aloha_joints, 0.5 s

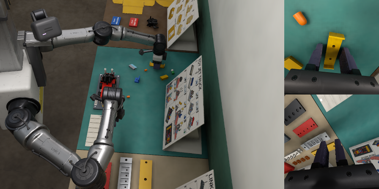R joints 101 53 -86 127 103 -96 -72, 399 -210 1028, 0 0 -100, 54 84 0, 18. L joints 83 20 -105 31 102 -76 -10, 717 311 814, 0 0 -100, 34 94 0, 42. Torso joints 252. Base. Camera 334 -1005 2194, 14 62 -78, 99 -16 5
[1.457, 0.351, -1.835, 0.535, 1.780, -1.322, -0.175, 0.44, 1.758, 0.921, -1.497, 2.214, 1.796, -1.680, -1.264, 0.19, 0.252, 0.000, 0.000, 0.000]

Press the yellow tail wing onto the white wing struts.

[1.454, 0.349, -1.834, 0.529, 1.779, -1.320, -0.178, 0.15, 1.758, 0.921, -1.497, 2.214, 1.796, -1.680, -1.264, 0.19, 0.252, 0.000, 0.000, 0.000]
